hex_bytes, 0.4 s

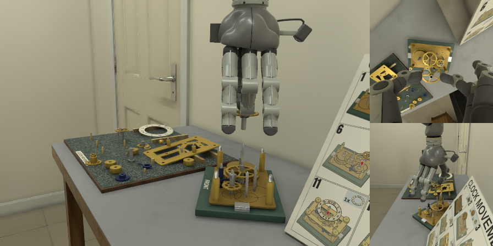R 107 104 546, -1 100 0, -11 0 -99, 38, tips 0 -32 158, 30 104 172, 0 29 160, -30 104 172. Base. Camera 267, 0 22 97, 100 -1 0

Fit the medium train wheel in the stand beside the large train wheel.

9099008BA7F08068E8D87800800800800800800800800800800800800800800800
